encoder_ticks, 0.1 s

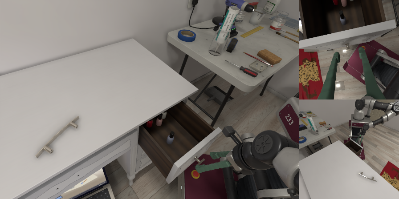R joints -65 84 -42 144 150 45 124, 334 13 106, 25 -25 -94, -71 -71 0, 66. Torso joints 183. Camera 562 279 671, 1 -68 -73, -99 -12 9
1312,3004,1568,3689,3750,2564,3459,66,183

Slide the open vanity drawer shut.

1322,3025,1575,3671,3759,2568,3458,66,183
